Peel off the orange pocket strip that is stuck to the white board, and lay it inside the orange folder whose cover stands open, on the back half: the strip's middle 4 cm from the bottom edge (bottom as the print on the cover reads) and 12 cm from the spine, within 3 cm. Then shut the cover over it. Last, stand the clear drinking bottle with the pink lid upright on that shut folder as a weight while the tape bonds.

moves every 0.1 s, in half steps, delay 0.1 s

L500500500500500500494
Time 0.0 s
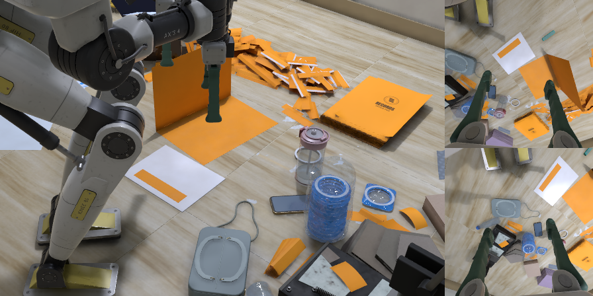C538 R498679523500600500491500600124e452607449 L467690601500600500490500600124e388598574

R509500489
R520500475 L500500500500500500488
R531498460
R540498454 L500500500500500500494
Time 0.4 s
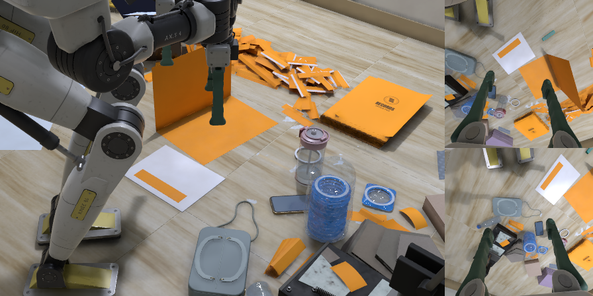C538 R501679519500600500491500600124e451608449 L467690601500600500490500600112e388598574

R541498452
R541498452 L500500500500500500494
R542498450
R543498449 L500500500500500500495
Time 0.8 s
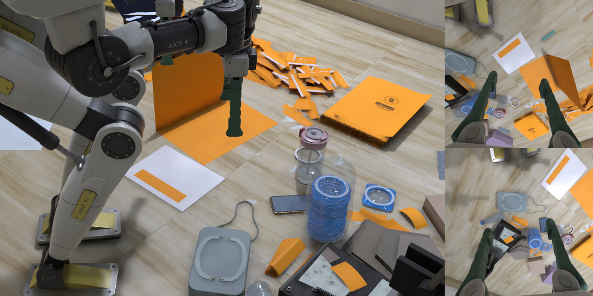C538 R510679509500600500491500600124e450608446 L467690601500600500490500600100e388598574

R542498450
R542498450 L500500500500500500494
R542498450
R541498452 L500500500500500500494
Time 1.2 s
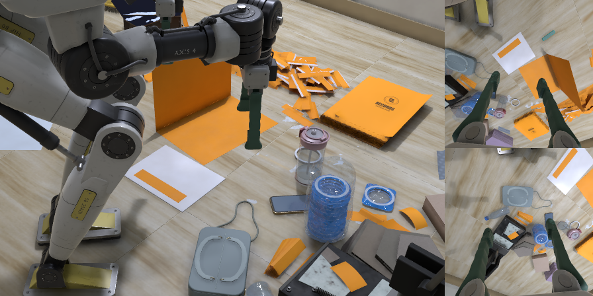C538 R520678497500600500491500600124e451608445 L467690601500600500490500600089e388598574

R538498457
R532498463
R519498476
R508498491
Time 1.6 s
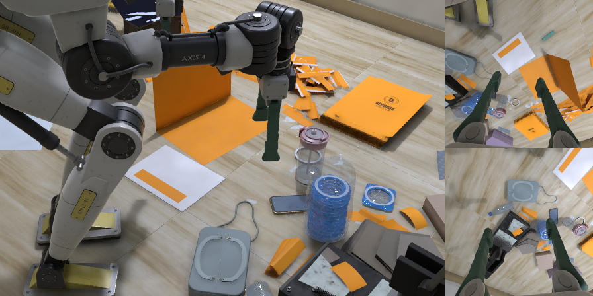C538 R527678489500600500491500600124e453608445 L467690601500600500490500600083e388598574

hold
hold
hold
L501500498
L507502492
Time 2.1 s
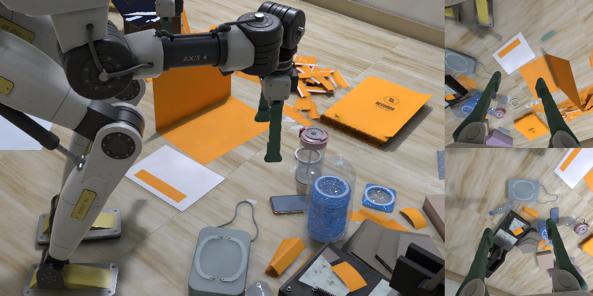C538 R528678488500600500491500600124e453608445 L467690601500600500490500600083e388598574

L518506485498502499500
L528510477498504496500
L536512463496504495500e515508521
L541516455495506497500e521512527
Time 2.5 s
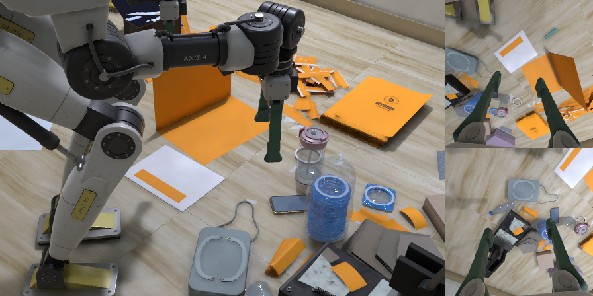C538 R528678488500600500491500600124e453608445 L470692598501600499492501600083e389599576

L544518450495508497500e526514530
L541520443495508497500e528512531
L541522440496508495500e530512532
L534524441497508498500e531510533
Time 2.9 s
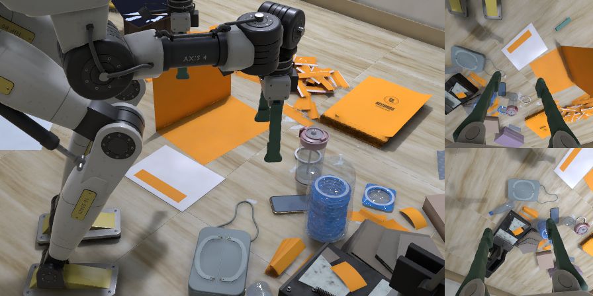C538 R528678488500600500491500600124e453608445 L480696587503600496497504600083e395602584

L523526443498510499500e533510534
L515528448498510499500e534508537
L505530456499510502500e533506539
L497530466499508502500e532504536
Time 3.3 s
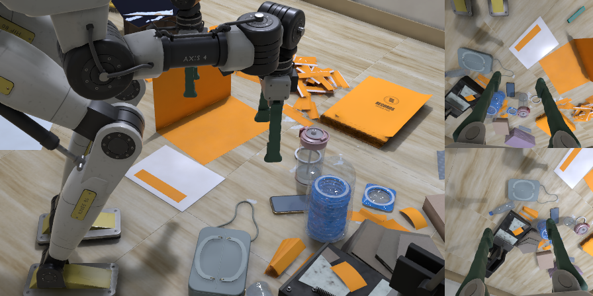C538 R528678488500600500491500600124e453608445 L485702575504600495504505600083e402604593

L491532476502508501500e527502533
L488530486503508502500e525500532
L484526492503506502500e523500528
L485524498503504502500e518500525
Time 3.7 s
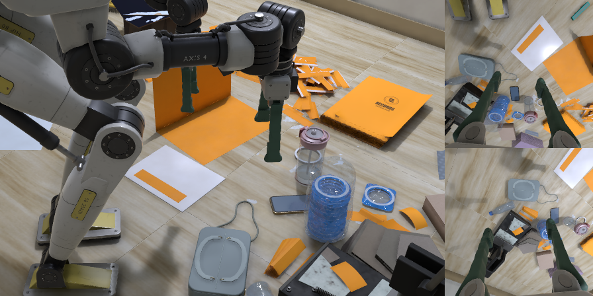C538 R528678488500600500491500600124e453608445 L484708569502600497511503599083e409604601

L485520502503504502500e516500519
L488514504e512498514
L492508502502502501500e506498509
L497504501e503500502
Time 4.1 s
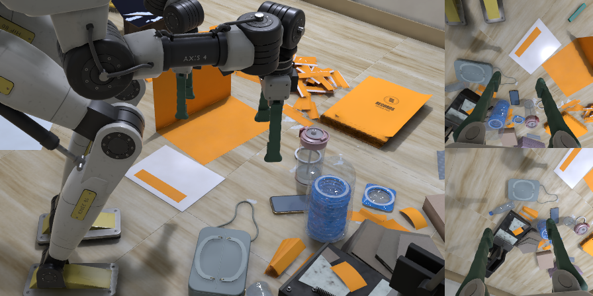C538 R528678488500600500491500600124e453608445 L481713569501600500513500599083e413604606

Le502502501
hold
hold
hold
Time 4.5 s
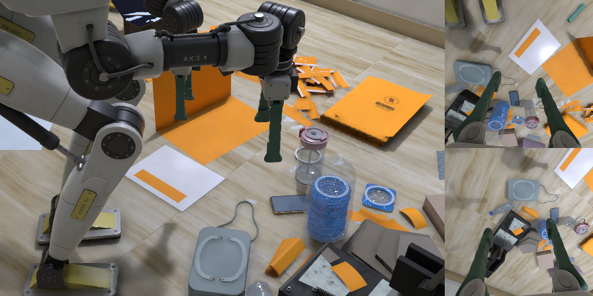C538 R528678488500600500491500600124e453608445 L480713570500600500514500599083e413604607

R498504499 L498502499
R498510499e501508498 L497510501e496508495
R498520499e498520499 L497520501499500502500e494518491
R500528500e496530500 L497528501e495528492
